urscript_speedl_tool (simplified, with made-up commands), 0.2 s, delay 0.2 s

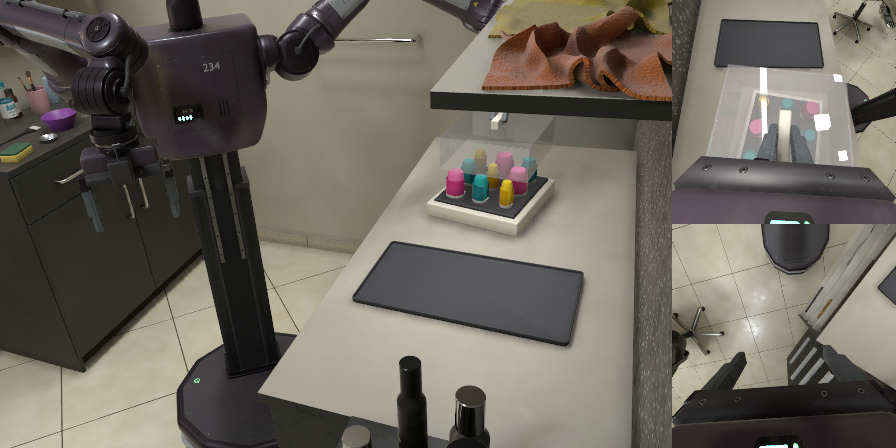R -362 452 875, 0 100 0, 97 0 24, 110. L 348 548 1431, -30 82 -48, -86 0 52, 18. Base. Camera 780, -4 49 87, 100 9 0

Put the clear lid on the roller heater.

right: speedl(in_tool([0.000, 0.000, 0.000, 0.00, 0.00, 0.00]), a=5)
right: rq_move(0)
left: speedl(in_tool([0.004, 0.001, 0.003, 0.00, 0.03, 0.02]), a=5)
left: rq_move(228)
set_base([0.000, 0.000, 0.00])
